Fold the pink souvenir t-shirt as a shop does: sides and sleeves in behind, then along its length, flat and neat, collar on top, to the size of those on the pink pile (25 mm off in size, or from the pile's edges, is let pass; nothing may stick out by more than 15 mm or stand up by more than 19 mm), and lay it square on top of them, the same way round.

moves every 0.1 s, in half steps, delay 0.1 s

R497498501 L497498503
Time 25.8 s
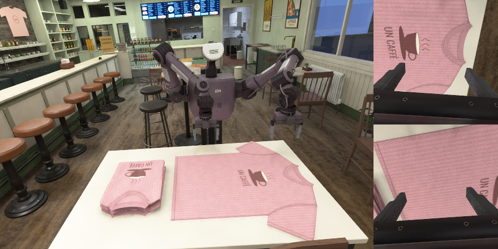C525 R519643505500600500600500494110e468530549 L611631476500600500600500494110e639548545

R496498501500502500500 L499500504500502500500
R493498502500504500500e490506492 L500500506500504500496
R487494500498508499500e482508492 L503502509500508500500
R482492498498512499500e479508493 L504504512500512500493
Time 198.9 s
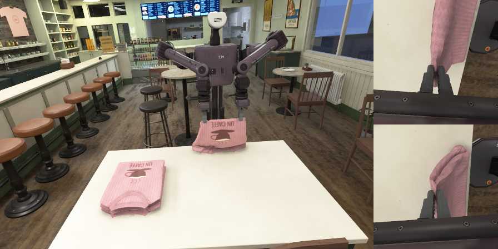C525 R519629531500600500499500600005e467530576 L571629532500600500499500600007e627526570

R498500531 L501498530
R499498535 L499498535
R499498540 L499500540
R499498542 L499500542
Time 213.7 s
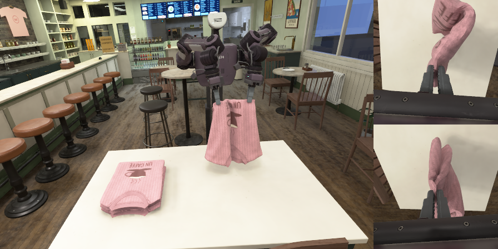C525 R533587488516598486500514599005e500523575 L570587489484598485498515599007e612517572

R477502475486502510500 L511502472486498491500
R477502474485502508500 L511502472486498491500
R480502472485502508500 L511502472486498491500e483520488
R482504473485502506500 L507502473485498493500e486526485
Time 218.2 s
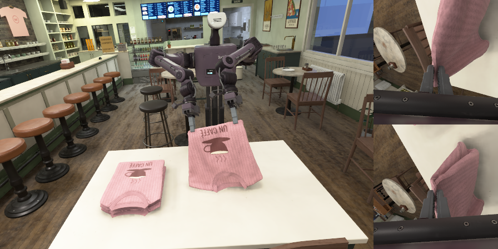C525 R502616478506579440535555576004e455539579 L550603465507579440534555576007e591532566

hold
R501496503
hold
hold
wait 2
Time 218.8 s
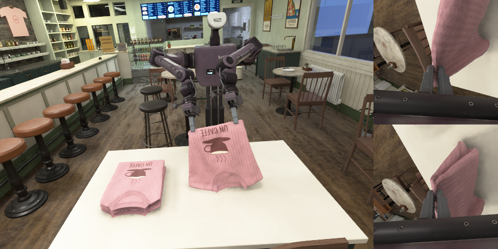C525 R502616478506579440535555576004e455539579 L551603465507579440534555576007e592532566

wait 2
R503498505498500499500 L504498508498502499500
R502500507 L503498509
R503504511 L504502512
R505506516 L505506516
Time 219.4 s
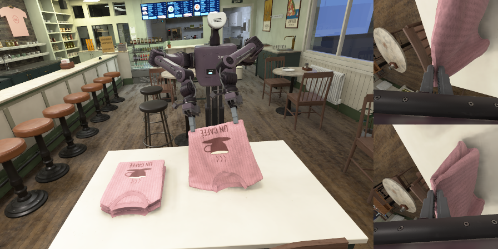C525 R502617478506579439535556575004e455539579 L551603466507579439535555575007e593532566

R506510519 L506510519
R506512521 L508512521
R506516525 L506514525
R508518528 L507518530e519512494
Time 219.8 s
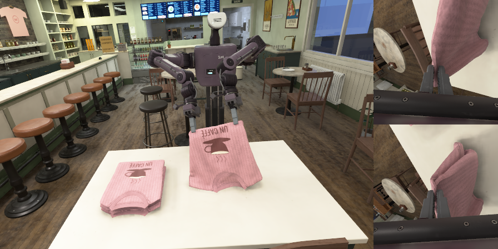C525 R503620482506579439535556575004e453540580 L551606470506579439535556575007e596531566

R507522530 L508522532e526520492
R508524534 L512526533
R509528537498500499500 L511528535
R509530537 L508530539500502500500
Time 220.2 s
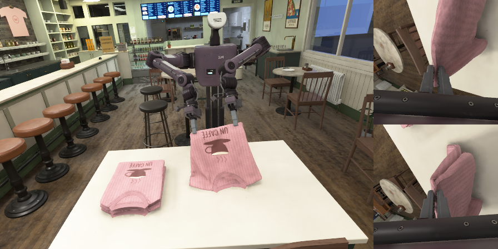C525 R504625489506579439535556575004e450542581 L553612476506579439535556575007e602532565

R509532537 L508532539
R511532537497502501500e501510498 L511532537497500501500
R511532537 L513532536
R511530535 L513532536497500501500
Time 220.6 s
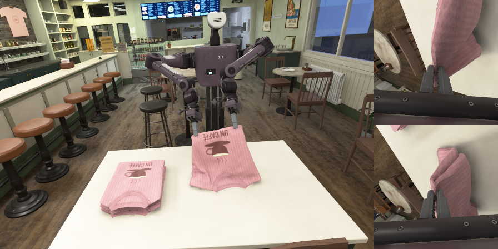C525 R506632496505578437535557574004e448545582 L554619484506578438535557574007e607533564

R510532535497500501500 L513532536497502501500
R511532535 L511532535497502501500
R511532535497500501500 L511534535497500501500
R512530533497500503500 L513534538497498501500
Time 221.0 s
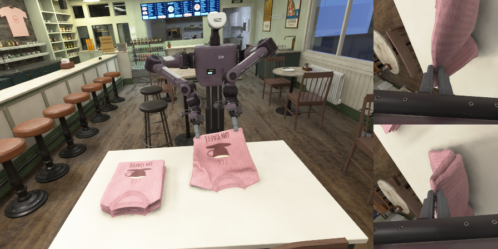C525 R508640504505577436535558573004e447548583 L557626491504577436535558573007e612534564

R513530532497498503500e508512494 L517534537497498503500
R515528530497498503500e512512489 L517534537496498505500
R515528532496498505500e512516489 L517536537498496506500
R513528532496496505500e509516490 L519536538499496504500
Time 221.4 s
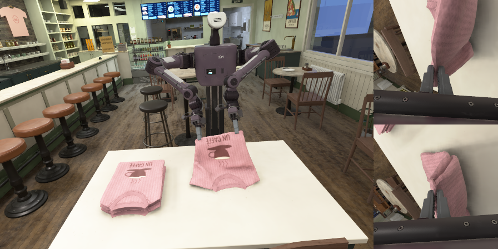C525 R511647510504576435532561572004e448551582 L560634499503576435532561572007e616537564

R513526530496496505500e513514494 L517534537496496505500
R511526529496496505500 L517534537496496505500e521528499
R512524527497496508500e508526494 L519536538497496508500e532544498
R517522525497494508500e505534497 L519536538497494508500
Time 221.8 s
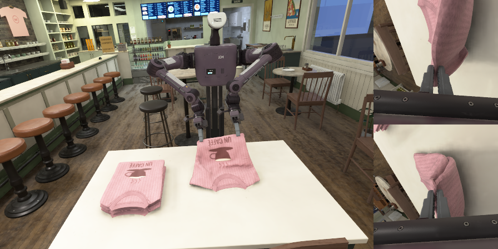C525 R513653516503574433527564572004e450554580 L564643507503575433528563572007e620542564

R517522525497492509500 L521536539497492509500
R516520522494490511500 L520536540496492511500e532538504
R516518522496490511500 L520536540496490511500e537548508
R516518522496490511500 L520538540494490511500e526542504
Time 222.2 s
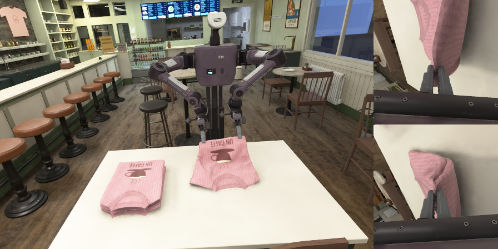C525 R516658521501573431518568572004e452559579 L568651515501573432518567572007e627549564

R511518523495492509500e510520495 L517536539494490511500e515532507
R509520524495492509500e504528501 L512536542495492509500
R506522527495492509500 L508534540496494507500
R505524531494494506500 L505534542494494506500
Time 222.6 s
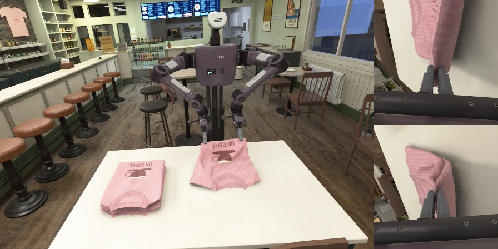C525 R519663526501571429508571570004e454563578 L571659524501571429508570570007e631557566

R505524531494494504500 L505534542494494506500
R504524533494494504500 L505534542494496504500
R504524533494496506500 L505534542494496504500
R503526535494496504500 L503534541494496504500
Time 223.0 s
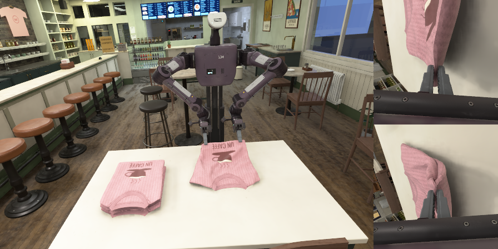C525 R520668532501567426502574567004e458565576 L572667532500568426503574568007e629563565

R503528537493498502500 L503530541495498503500
R503526537493498502500 L503528541496498501500
R503526537 L502526539496500501500
R503524537496500501500e518524497 L501524536496500501500
